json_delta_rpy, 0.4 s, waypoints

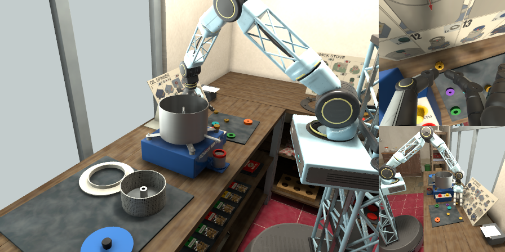R 631 -376 64, -4 -7 -100, -59 -81 8, 11, tips 0 -19 176, 30 125 157, 0 16 178, -30 125 157. Base. Camera 376 1023 755, 17 -87 -46, -98 -20 1

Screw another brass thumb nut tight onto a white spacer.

{"arm": {"position": {"x": 0.2, "y": -0.3, "z": 2.7}, "rotation": {"roll": -0.3, "pitch": 0.5, "yaw": 0.1}, "grip": 0.07, "thumb": {"thumb_x": 0.0, "thumb_y": 0.4, "thumb_z": -0.7}, "index": {"index_x": 0.0, "index_y": 0.0, "index_z": 0.4}, "middle": {"middle_x": 0.0, "middle_y": 0.4, "middle_z": 0.1}, "ring": {"ring_x": 0.0, "ring_y": 0.5, "ring_z": -0.3}}}
